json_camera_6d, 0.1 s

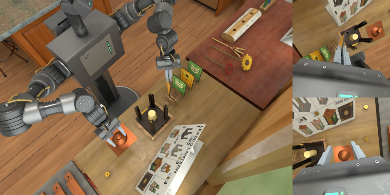R -134 199 926, 40 66 63, -66 69 -30, 60. L 113 -96 960, 11 72 69, -99 13 3, 4. Base. Camera 1142, -8 -46 -88
{"right": {"position": [-0.134, 0.199, 0.926], "rotation": [0.634, 0.296, -0.714, -0.659, 0.689, -0.300], "gripper": 0.060}, "left": {"position": [0.113, -0.096, 0.960], "rotation": [0.061, 0.684, -0.727, -0.992, 0.125, 0.035], "gripper": 0.004}, "base": [0.000, 0.000, 0.000]}

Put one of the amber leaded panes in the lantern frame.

{"right": {"position": [-0.134, 0.199, 0.925], "rotation": [0.634, 0.296, -0.714, -0.659, 0.690, -0.299], "gripper": 0.060}, "left": {"position": [0.094, -0.073, 0.912], "rotation": [-0.216, 0.673, -0.707, -0.976, -0.150, 0.155], "gripper": 0.000}, "base": [0.000, 0.000, 0.000]}
